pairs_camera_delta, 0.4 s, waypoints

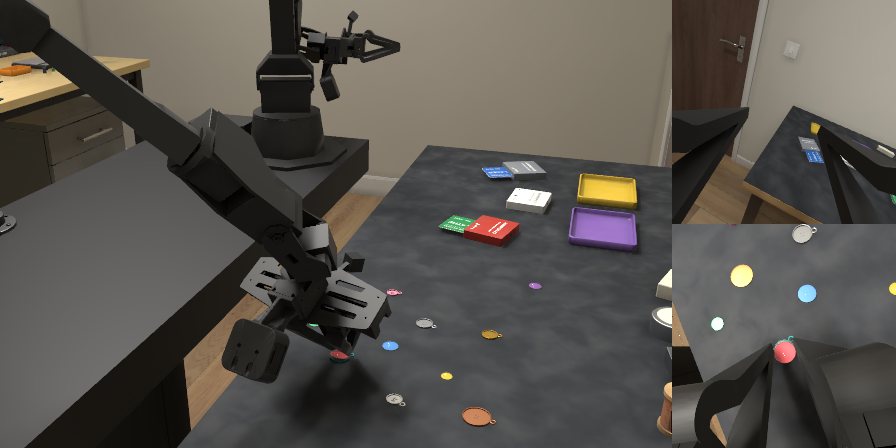R 3 130 758, 26 67 70, 83 21 -51, 19. L 114 -345 1401, 99 10 -5, -8 33 -94, 66. Camera 430, -1 -92 -39

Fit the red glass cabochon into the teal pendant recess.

R: position x=+1 y=-1 z=+2 rotation rx=+0.0 ry=-0.2 rz=+0.0 grip=-2 | L: position x=+0 y=+0 z=+0 rotation rx=+0.0 ry=-0.1 rz=+0.1
